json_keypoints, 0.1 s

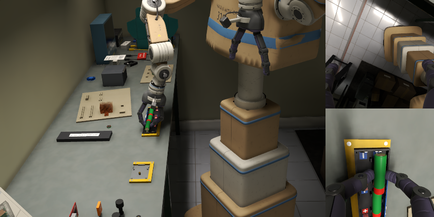R 418 -106 29, 26 -14 -96, 83 -48 29, 12, tips 0 -15 146, 0 14 146. L 260 306 374, 0 0 -100, 0 -100 0, 126, tips 0 75 146, 0 -74 147. Base. Camera 853 1050 730, -35 -81 -46, -90 43 -8
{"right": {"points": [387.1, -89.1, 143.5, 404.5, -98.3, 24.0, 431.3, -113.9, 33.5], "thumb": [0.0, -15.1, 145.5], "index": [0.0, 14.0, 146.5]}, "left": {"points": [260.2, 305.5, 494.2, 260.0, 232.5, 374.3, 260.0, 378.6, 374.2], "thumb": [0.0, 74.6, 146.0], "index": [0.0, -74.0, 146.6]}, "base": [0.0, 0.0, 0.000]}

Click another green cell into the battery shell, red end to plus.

{"right": {"points": [386.5, -87.8, 146.2, 403.3, -96.8, 26.5, 431.3, -113.0, 36.4], "thumb": [0.0, -17.1, 145.6], "index": [0.0, 15.5, 146.5]}, "left": {"points": [260.0, 305.5, 494.2, 259.9, 232.5, 374.2, 260.0, 378.6, 374.3]}, "base": [0.0, 0.1, 0.000]}
